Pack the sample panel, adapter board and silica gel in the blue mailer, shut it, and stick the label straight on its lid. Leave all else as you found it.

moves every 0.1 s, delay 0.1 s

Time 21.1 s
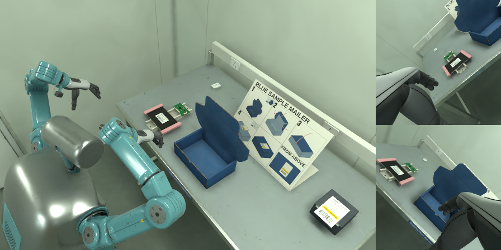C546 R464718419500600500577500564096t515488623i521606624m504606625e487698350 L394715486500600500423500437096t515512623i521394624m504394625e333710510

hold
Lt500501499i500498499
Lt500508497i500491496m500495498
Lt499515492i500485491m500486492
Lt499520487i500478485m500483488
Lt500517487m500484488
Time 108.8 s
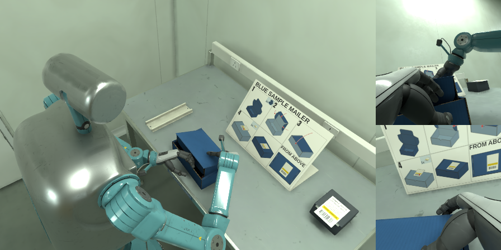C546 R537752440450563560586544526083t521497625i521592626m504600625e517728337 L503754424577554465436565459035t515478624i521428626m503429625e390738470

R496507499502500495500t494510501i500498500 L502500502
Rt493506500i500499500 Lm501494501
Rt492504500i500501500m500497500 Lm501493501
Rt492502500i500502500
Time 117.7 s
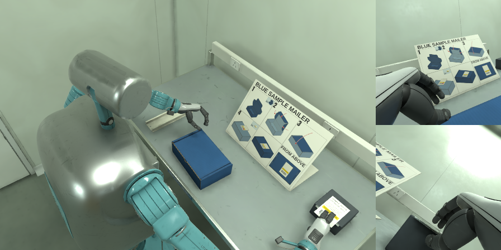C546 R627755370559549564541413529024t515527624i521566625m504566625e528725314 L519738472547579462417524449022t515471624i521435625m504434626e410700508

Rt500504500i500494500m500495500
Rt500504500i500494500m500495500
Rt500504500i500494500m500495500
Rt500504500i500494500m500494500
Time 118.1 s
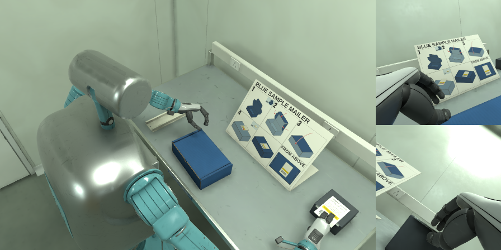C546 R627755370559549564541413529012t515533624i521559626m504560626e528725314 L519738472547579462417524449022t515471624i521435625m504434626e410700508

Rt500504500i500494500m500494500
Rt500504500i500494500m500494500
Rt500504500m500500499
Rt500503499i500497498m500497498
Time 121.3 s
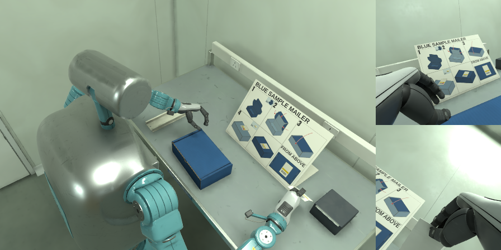C546 R597731384560550562542414529000t515541623i521551625m504552625e504732300 L519738472547579462417524449022t515471624i521435625m504434626e410700508

R458497534500500500500e490505503
R457497534e493505505
R457497533500500501500e491509510
R459498533
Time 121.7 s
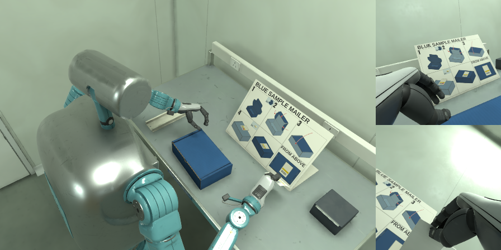C546 R578730398560550562542414529000t515540623i520550625m504552625e499735302 L519738472547579462417524449022t515471624i521435625m504434626e410700508

R461498533499500500500
R463499532
R466500531
R469500531e485511526
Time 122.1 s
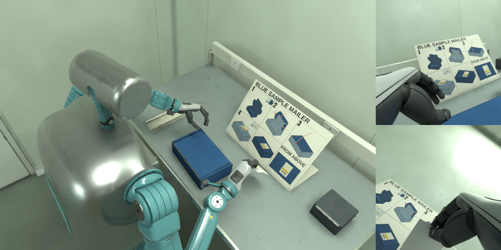C546 R561730412560551561543415529000t515540623i520550625m504552625e493741311 L519738472547579462417524449022t515471624i521435625m504434626e410700508

R472501530500500501500e486510527
R473502530e484509527
R473502530e489507525
R472502530e498505522
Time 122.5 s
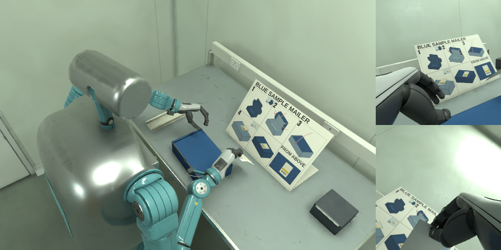C546 R549730426560552561544415529000t515540623i520550625m504552625e486745323 L519738472547580462417524449022t515471624i521435625m504434626e410700508

R472502530e506503521
R473502529e509502522
R475501528e511501522
R477501526e512501522
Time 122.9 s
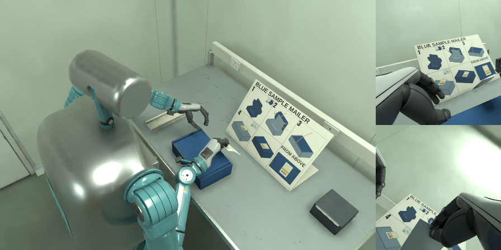C546 R537731439560552561544415529000t515540623i520550625m504552625e486747333 L519738472547580462417524449022t515471624i521435625m504434626e410700508

R480501521e507500520
R486501515e500500514
R493501507e498500507
Re500500502
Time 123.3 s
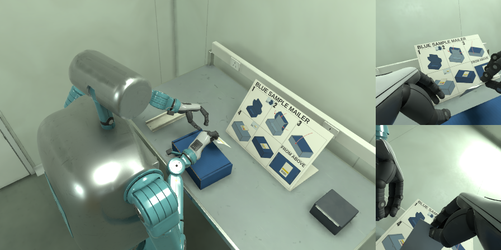C546 R529731448560552561544415529000t515540623i520550625m504552625e489747341 L519738472547579462417524449022t515471624i521435625m504434626e410700508

hold
hold
B496502500
B486506500
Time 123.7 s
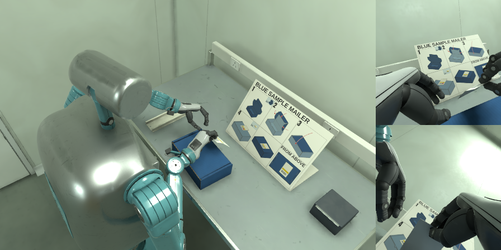C546 R528731449560552561544415529000t515540623i520550625m504552625e489747341 L519738472547579462417524449022t515471624i521435625m504434626e410700508

B473511500
B466515500
R498499499500501500500 B469513499
B482508499
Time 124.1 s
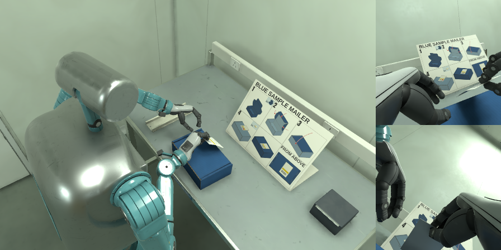C546 R518731446560552561544415529000t515540623i520550625m504552625e478747339 L508738469547580462417524449022t515471624i521435625m504434626e399700506

hold
hold
hold
R499499500t501509497i500492497m500498499
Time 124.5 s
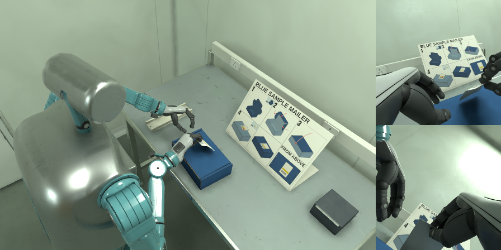C546 R513732445561552560544415529000t515540623i520550625m504552625e473747338 L504738468547579461417524449022t515471624i521435625m504434626e394700505

hold
hold
hold
hold
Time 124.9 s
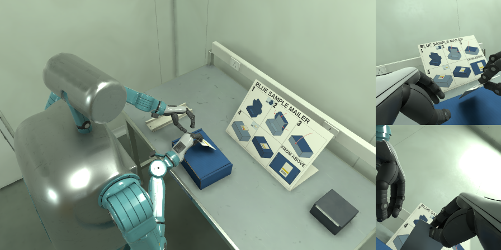C546 R513731445561552560544415529000t515540623i521550625m504552625e473747338 L504738468547579461417524449022t515471624i521435625m504434626e395700505

R500501500502501501500 L504500500
R500503500503503502500 L508500500
R500506500504504503500 L511500499
R499508500504504503500 L513500500
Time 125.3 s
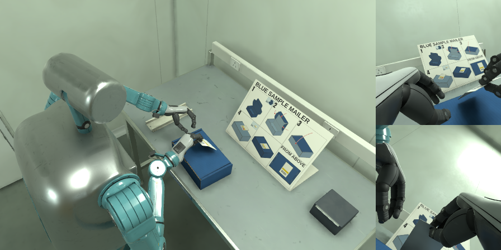C546 R513732445561551560546415526000t515540623i521550625m504552625e472747338 L505738468547579461417524449022t515471624i521435625m504434626e396701505

R498511499503503502500 L514500500
R497514498502502501500 L515500500
R496516497 L515501498
R495517497 L515502497
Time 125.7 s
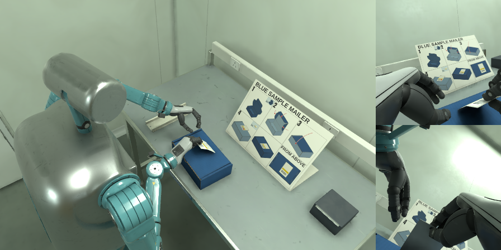C546 R512736445562550560550415520000t515540623i521550625m504552625e469748339 L511738468547579461417524449022t515471624i521435625m504434626e402702504

R494517497 L516504494
R494517497 L517505490
R495515496 L517507487
R495514497 L518508486
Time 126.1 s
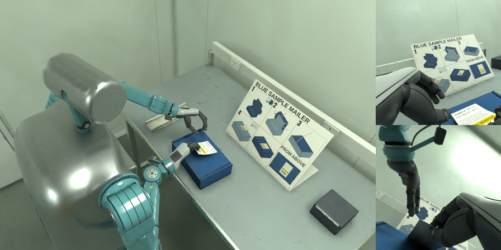C546 R510744443562550560550415519000t515540623i521550625m504552625e468748336 L518740465547579461417524449022t515471624i521435625m504434626e409704502

R496512498 L518508485e520507491
R497509498 L516508486
L514510488
R499502499500500501500 L510513490
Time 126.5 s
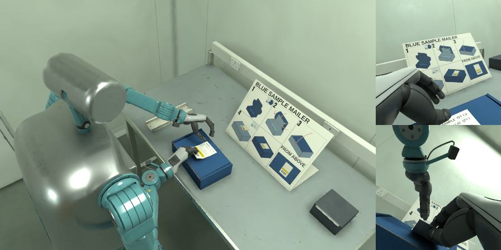C546 R508749442562550560550415519000t515540623i521550625m504552625e468747335 L526743459547579461417524449022t515471624i521435625m504434626e417708498

L506512492
R500500500 L504510495
L502506498500501500500
hold
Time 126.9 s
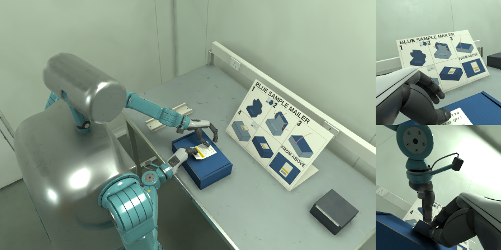C546 R508749442562551560550416519000t515540623i521550625m504552625e468747335 L529748455547580461417524449022t515471624i521435625m504434626e421712494

hold
hold
L500503500
L500507500
